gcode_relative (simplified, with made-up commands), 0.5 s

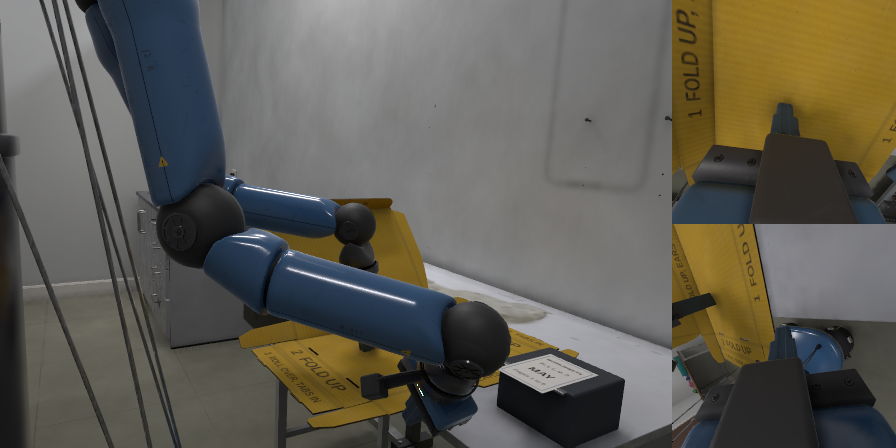R 404 -335 732, 22 63 -75, 5 -77 -63, 0. L 470 -109 737, 19 1 -98, 5 -100 0, 0. Base. Camera -4 -827 1087, 48 86 -15, 88 -48 4

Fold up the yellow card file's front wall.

T1 G91 G1 X1.6 Y20.3 Z-11.2 A0.3 B0.2 C-1.0 S0.0
